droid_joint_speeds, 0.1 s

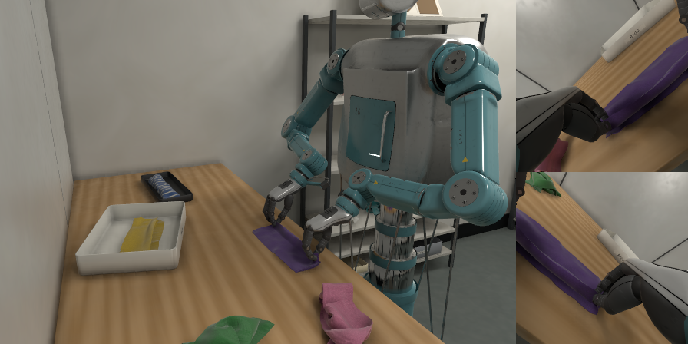R joints 25 39 -78 119 -20 -77 84, 356 -130 28, 18 0 -98, 98 0 18, 0, tips 17 44 122, 20 56 125, 4 53 123. L joints 30 35 -83 117 -18 -81 87, 355 105 28, 17 0 -99, -99 0 -17, 0, tips 17 -45 122, 21 -57 125, 4 -54 123. Torso joints 367. Base. Camera 839 913 532, -36 -89 -29, -92 38 -2

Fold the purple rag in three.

[0.03, -0.02, 0.03, -0.01, 0.14, 0.01, -0.03, 1.00, -0.003, -0.019, 0.011, 0.006, 0.014, 0.010, 0.000, 0.000, 0.000, 0.03, 0.00, 0.06, -0.04, 0.19, 0.07, -0.03, 1.00, 0.001, 0.018, 0.012, 0.000, 0.000, 0.000, 0.003, 0.012, 0.005, 0.000, 0.000, 0.000, 0.00]
